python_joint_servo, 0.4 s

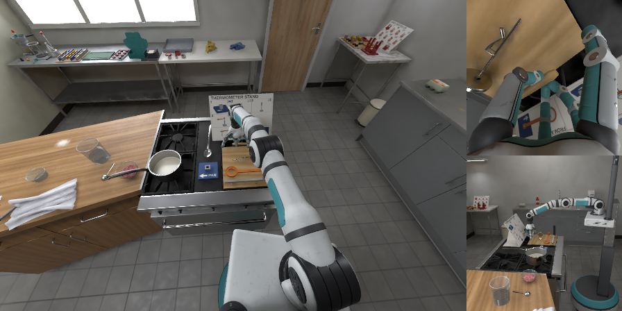R joints -23 78 34 -2 68 18, 748 277 96, 0 -4 -100, 100 9 -1, 12, tips 0 -15 146, 89 -29 145, 8 11 145, -6 12 145, -73 -23 148. Torso joints 872. Base. Head 8 52. Camera 19 200 908, 61 8 -79, 14 -99 0
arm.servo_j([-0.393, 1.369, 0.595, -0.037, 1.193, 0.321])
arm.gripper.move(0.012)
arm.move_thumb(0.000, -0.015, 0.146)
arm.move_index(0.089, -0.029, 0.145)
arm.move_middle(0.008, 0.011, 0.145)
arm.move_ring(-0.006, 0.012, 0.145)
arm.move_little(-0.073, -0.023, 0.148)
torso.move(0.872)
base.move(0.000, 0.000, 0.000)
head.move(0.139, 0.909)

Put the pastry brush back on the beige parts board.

arm.servo_j([-0.389, 1.574, 0.308, -0.031, 1.266, 0.312])
arm.gripper.move(0.000)
arm.move_thumb(0.000, 0.010, 0.128)
arm.move_middle(0.001, -0.006, 0.134)
arm.move_ring(0.000, -0.008, 0.132)
head.move(0.136, 0.909)
